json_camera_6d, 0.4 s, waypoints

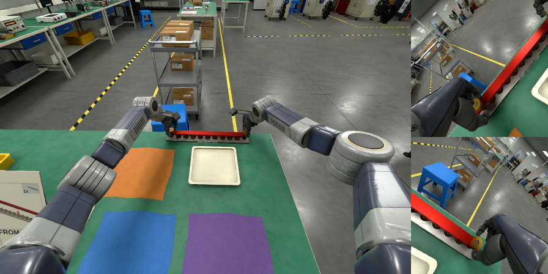R 189 -27 836, 0 73 68, 2 -68 73, 19, tips 12 23 125, 19 70 126, 7 45 69, -10 42 62, -22 41 57. L -157 -27 840, 0 73 68, -34 64 -69, 22, tips 15 -21 124, 15 -72 125, 6 -43 74, -10 -40 66, -22 -39 59. Base. Head 0 43. Camera 611, 0 -73 -68
{"right": {"position": [0.189, -0.027, 0.836], "rotation": [-1.000, -0.020, 0.014, 0.024, -0.681, 0.732], "gripper": 0.019, "thumb": [0.012, 0.023, 0.125], "index": [0.019, 0.070, 0.126], "middle": [0.007, 0.045, 0.069], "ring": [-0.010, 0.042, 0.062], "little": [-0.022, 0.041, 0.057]}, "left": {"position": [-0.157, -0.027, 0.840], "rotation": [0.942, 0.231, -0.245, -0.337, 0.644, -0.687], "gripper": 0.022, "thumb": [0.015, -0.021, 0.124], "index": [0.015, -0.072, 0.125], "middle": [0.006, -0.043, 0.074], "ring": [-0.010, -0.040, 0.066], "little": [-0.022, -0.039, 0.059]}, "base": [0.000, 0.000, 0.000], "head": [0.000, 0.749]}

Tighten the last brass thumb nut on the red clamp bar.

{"right": {"position": [0.189, -0.027, 0.836], "rotation": [-1.000, -0.020, 0.015, 0.024, -0.680, 0.732], "gripper": 0.001, "thumb": [0.001, 0.037, 0.125], "index": [0.029, 0.056, 0.124], "middle": [0.007, 0.045, 0.068], "ring": [-0.010, 0.042, 0.061], "little": [-0.022, 0.041, 0.057]}, "left": {"position": [-0.157, -0.027, 0.840], "rotation": [0.942, 0.232, -0.245, -0.337, 0.644, -0.687], "gripper": 0.022, "thumb": [0.015, -0.021, 0.124], "index": [0.015, -0.072, 0.125], "middle": [0.006, -0.043, 0.074], "ring": [-0.010, -0.040, 0.066], "little": [-0.021, -0.039, 0.058]}, "base": [0.000, 0.000, 0.000], "head": [0.002, 0.750]}
